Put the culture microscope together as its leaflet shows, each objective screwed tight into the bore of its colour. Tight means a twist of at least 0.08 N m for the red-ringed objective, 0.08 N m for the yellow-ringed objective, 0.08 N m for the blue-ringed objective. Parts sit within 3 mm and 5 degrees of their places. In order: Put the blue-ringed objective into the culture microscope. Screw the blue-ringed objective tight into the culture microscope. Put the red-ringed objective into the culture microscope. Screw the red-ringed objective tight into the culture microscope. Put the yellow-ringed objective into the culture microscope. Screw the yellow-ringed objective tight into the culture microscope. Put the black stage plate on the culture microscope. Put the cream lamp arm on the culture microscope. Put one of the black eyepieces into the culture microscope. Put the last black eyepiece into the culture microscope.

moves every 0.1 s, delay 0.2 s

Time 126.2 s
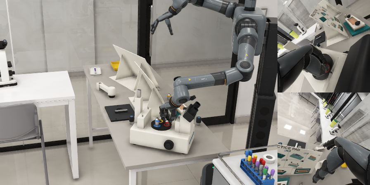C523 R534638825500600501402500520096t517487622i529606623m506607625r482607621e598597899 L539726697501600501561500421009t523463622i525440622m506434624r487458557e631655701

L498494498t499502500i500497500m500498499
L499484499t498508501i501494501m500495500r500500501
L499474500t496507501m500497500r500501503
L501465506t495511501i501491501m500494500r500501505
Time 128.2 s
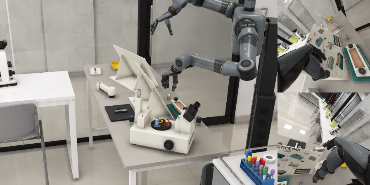C523 R533639824500600501402500520096t517487622i529606623m506607625r482607621e598597899 L545707771501600500565500424038t517480624i526426625m506426624r487460566e632657701

L506512553500499501500e487531529
L506513552e488530532
L505514552500499500500
L505514552501499500500
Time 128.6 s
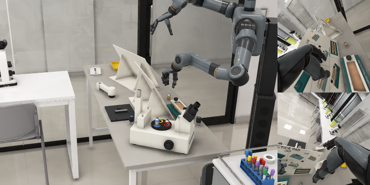C523 R533639824500600501402500520096t517487622i529606623m506607625r482607621e598597899 L547713794500600500566500425038t517480624i526426625m506426624r487460566e626669713

L505516552501498500500
L505518550
L505519550500499501500
L505522549
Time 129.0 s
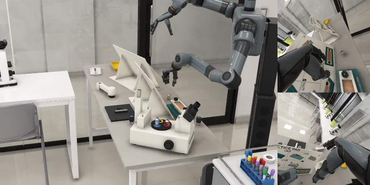C523 R533639824500600501402500520096t517487622i529606623m506607625r482607621e598597899 L549719814501600500568500426038t517480624i526426625m506426624r487460566e620679729

L505525547500499501500
L505530541
L504532533501499500500
L502527519501499500500
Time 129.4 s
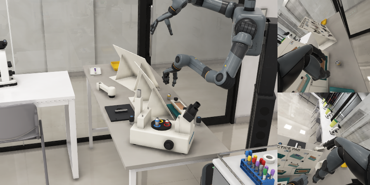C523 R533639824500600501402500520096t517487622i529606623m506607625r482607621e598597899 L551729835500600500569500427038t517480624i526426625m506426624r487460566e618685746

L501519507
L500511500
L500505499
hold
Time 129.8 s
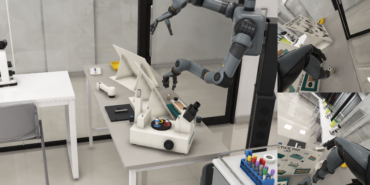C523 R533639825500600501402500520096t517487622i529606623m506607625r482607621e598597899 L552740842500600500569500428038t517480624i526426625m506426624r487460566e619686751

hold
hold
L499507500
L499513499
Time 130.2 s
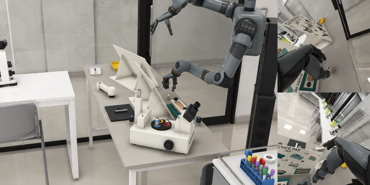C523 R533639824500600501402500520096t517487622i529606623m506607625r482607621e598597899 L552740842500600500569500428038t517480624i526426625m506426624r487460566e619686751

L499517499
L499519500t500498500i500503500m500502501
L500519500t500496499i500503499m500501500
L500517500t500492499i500505499m500503500r500500498
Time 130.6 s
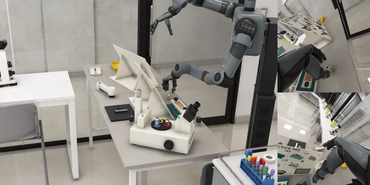C523 R533639824500600501402500520096t517487622i529606623m506607625r482607621e598597899 L552747842500600500569500428037t517480624i526427625m506426624r487460566e619687753

L500513500t500496500i500503500m500504500r500500501
L500508500t500499500i500501500m500501500r500500501
L500504500t500495499i500503500m500504499r500500499
Lt500501500i500501500m500501500r500499500
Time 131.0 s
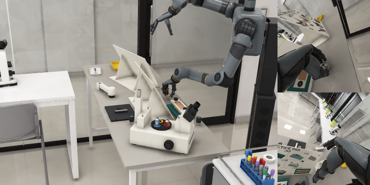C523 R533639824500600501402500520096t517487622i529606623m506607625r482607621e598597899 L552753842500600500569500428028t517474623i526431625m506429625r487460566e620687754

Lt500496499i500503499m500503499r500500499
Lt500501501i500501501m500501501r500500501
Lt500498500i500504500m500504500
Lt500498501m500504501
Lt500497500i499506500m500505500
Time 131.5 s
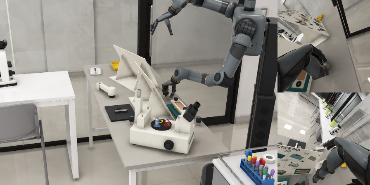C523 R533639824500600501402500520096t517487622i529606623m506607625r482607621e598597899 L552754842500600500569500428023t517473623i525434625m506432625r487460566e620687754

Lt500497500m500505500
Lt500501500i500499500m500505500
Lt500495499i500502499m500502499
Lt501490497i500504498m500503498r500500498
